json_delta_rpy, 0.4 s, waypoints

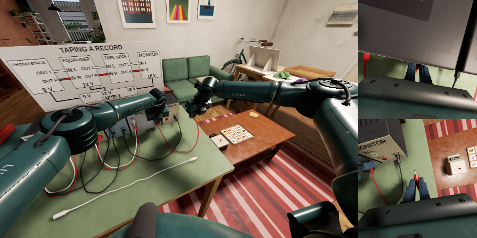R 592 -201 106, 42 9 -90, 20 -98 -1, 11. L 651 -13 47, 37 7 -93, 19 -98 0, 11. Base. Camera 113 -19 478, 77 -17 -62, -22 -98 0

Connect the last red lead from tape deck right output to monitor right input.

{"right": {"position": {"x": 0.2, "y": 1.0, "z": -1.0}, "rotation": {"roll": 0.0, "pitch": 0.1, "yaw": 0.0}, "grip": 0.00}, "left": {"position": {"x": -0.2, "y": 2.1, "z": 2.9}, "rotation": {"roll": 0.3, "pitch": -1.1, "yaw": 0.5}, "grip": 0.19}, "base": {"forward": -0.1, "left": 0.2, "turn_left": 0.0}}
